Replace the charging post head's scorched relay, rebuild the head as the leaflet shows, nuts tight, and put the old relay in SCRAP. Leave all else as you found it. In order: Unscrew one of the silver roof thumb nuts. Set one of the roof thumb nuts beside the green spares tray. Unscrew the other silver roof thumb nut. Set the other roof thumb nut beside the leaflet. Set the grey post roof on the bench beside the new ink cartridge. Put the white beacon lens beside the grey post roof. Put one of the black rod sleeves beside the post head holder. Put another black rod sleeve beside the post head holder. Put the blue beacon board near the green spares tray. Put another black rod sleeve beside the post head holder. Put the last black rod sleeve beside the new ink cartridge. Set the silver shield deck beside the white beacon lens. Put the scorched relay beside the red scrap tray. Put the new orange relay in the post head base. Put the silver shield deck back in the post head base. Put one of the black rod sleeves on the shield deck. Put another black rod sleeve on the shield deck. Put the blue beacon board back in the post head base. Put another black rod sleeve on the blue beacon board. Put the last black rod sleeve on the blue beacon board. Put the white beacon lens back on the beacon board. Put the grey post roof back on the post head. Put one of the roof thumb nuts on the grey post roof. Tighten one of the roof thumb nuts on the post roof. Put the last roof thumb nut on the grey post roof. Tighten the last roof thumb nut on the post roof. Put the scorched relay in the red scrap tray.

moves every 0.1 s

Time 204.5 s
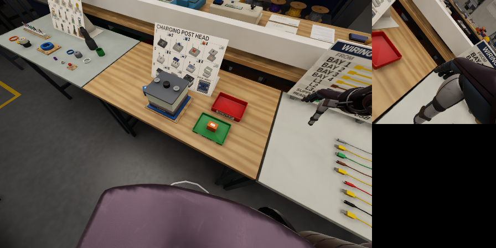C560 R606598317500600500523500597081t513490603i518589604m503590605r489590602l476588586e619550229 E513560

R499500500
B501502499
B502509497
B504518494
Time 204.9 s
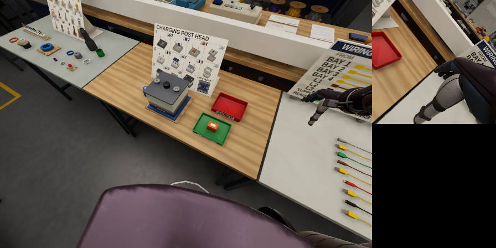C560 R606598317499600500523500597081t513490603i518589604m503590605r489590602l476588586e618550230 E513560

B506527491
R496498501 B508535488
B510542485
B512550482
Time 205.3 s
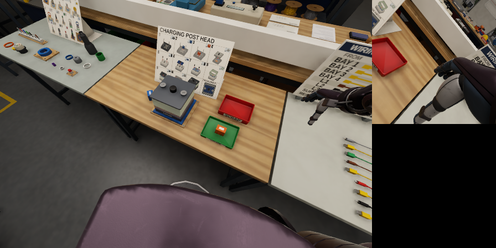C560 R606597317500600500523500597081t513490603i518589604m503590605r489590602l476588586e618550230 E513560

B513555480
B514560479
B515563478
B516566477
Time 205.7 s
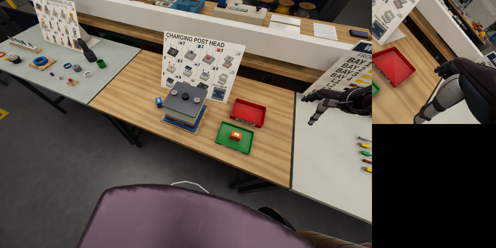C560 R606597317500600500523500597081t513490603i518589604m503590605r489590602l476588586e622550229 E513560

B517568476
B517568476
B516566477
B515564478
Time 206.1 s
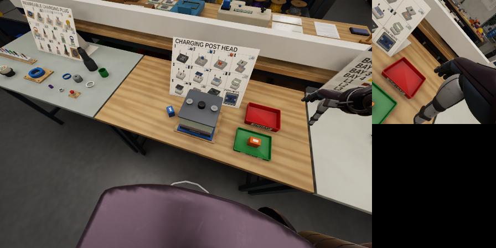C560 R606597317500600500523500597081t513490603i518589604m503590605r489590602l476588586e619550229 E513560

B514561478
B513555480
B512550483
B511544485
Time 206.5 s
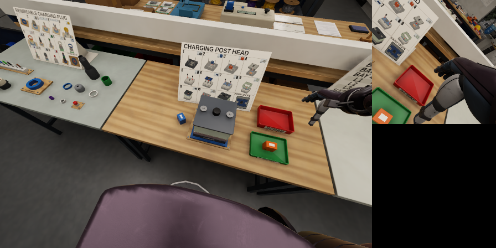C560 R607598317500600500523500597081t513490603i518589604m503590605r489590602l476588586e621550229 E513560

B509537487
B506528490
B504520493
B503511496
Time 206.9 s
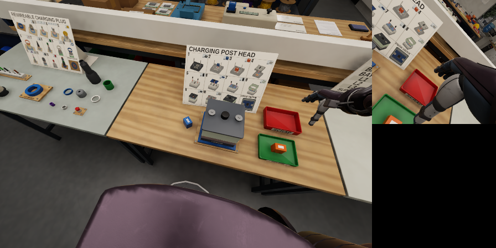C560 R607597317500600500523500597081t513490603i518589604m503590605r489590602l476588586e620550229 E513560

hold
hold
hold
hold
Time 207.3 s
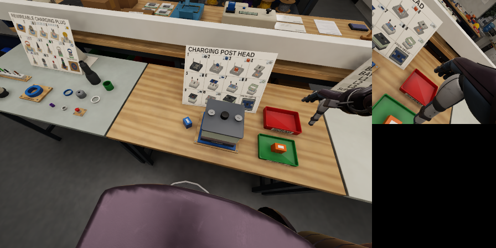C560 R606598317500600500523500597081t513490603i518589604m503590605r489590602l476588586e618550229 E513560

hold
hold
hold
hold
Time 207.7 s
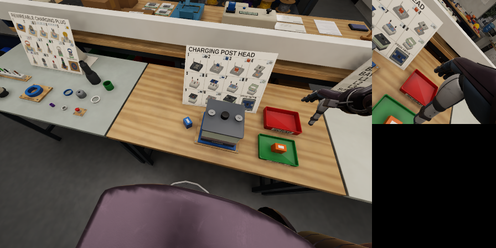C560 R606598317500600500523500597081t513490603i518589604m503590605r489590602l476588586e619550229 E513560

E493498
E470490
E440479
E415471
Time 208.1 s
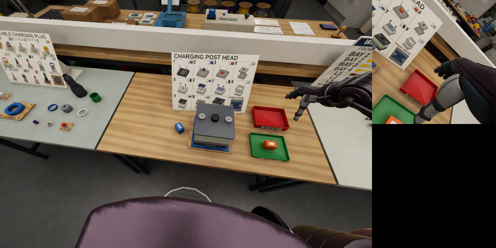C557 R593598331500600500508500600081t513490603i518589604m503590605r489590602l476588586e618551246 E505558

E410469
E427475
hold
hold
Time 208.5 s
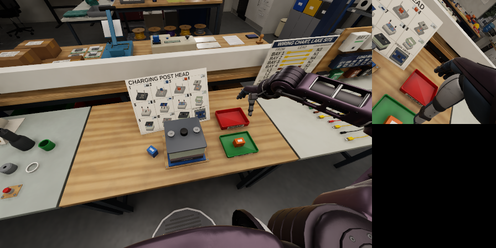C552 R561600351500600500480500598081t513490603i518589604m503590605r489590602l476588586e609553277 E489552

hold
hold
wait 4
Rr500495501l500499500
Ri501500500m501500500r500472498l501485506
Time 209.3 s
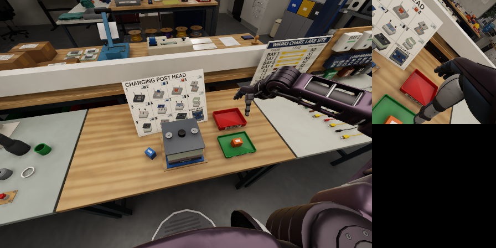C551 R558600353500600500478500597081t513490603i518589604m503590605r489589602l476588586e608553279 E487552

Ri502500500m502500500r501448478l504459500
Rr502452460l506447479
Rr501472457l504461462
Rr501492475l502484466
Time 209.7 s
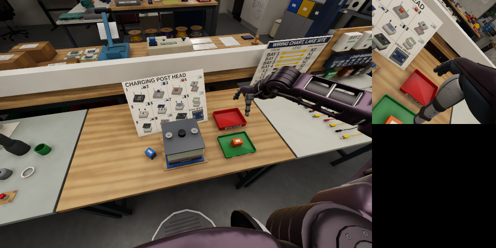C551 R558600353500600500478500597081t513490603i520589604m505590605r491535567l482534570e608553279 E487552

hold
Rr500500498
R498499499r500500497l500500496
R495499499500501502500l500500497
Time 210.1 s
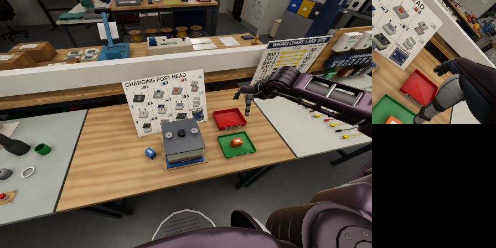C551 R558600352500600500478500597081t513489603i520589604m505590605r492534558l482533552e608553279 E487552

R490499499499502505500l500500498
R484499498497503510500
R477497497496504514500
R470495496495506518500
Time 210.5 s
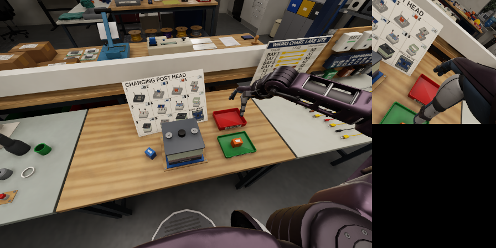C551 R552600352486599496482501598081t513489603i520589604m505590605r492533556l482533550e607553280 E487552

R464493494492508522500
R460490493489509526500
R456487492487511529500
R453483491483513532500
